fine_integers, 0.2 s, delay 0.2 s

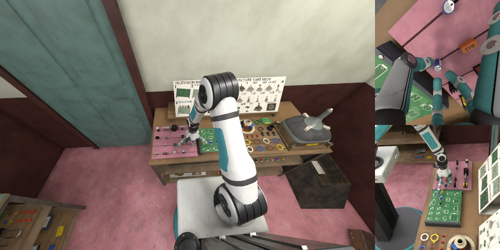R 505 107 56, 0 0 -100, 100 0 0, 32, tips 0 -24 147, 111 -36 131, 14 19 147, -14 20 147, -112 -37 129. Base. Camera 17 182 909, 61 -5 -79, -8 -100 0
50522,10735,5636,22264,22161,11,3212,0,-2418,14666,11124,-3624,13071,1381,1947,14652,-1401,1965,14675,-11239,-3663,12929,0,0,0

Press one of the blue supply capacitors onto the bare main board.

50500,10719,5189,22265,22167,29,2475,0,-1918,14666,11285,-3678,12909,1081,1547,14652,-1101,1565,14675,-11232,-3656,12925,1,-3,1
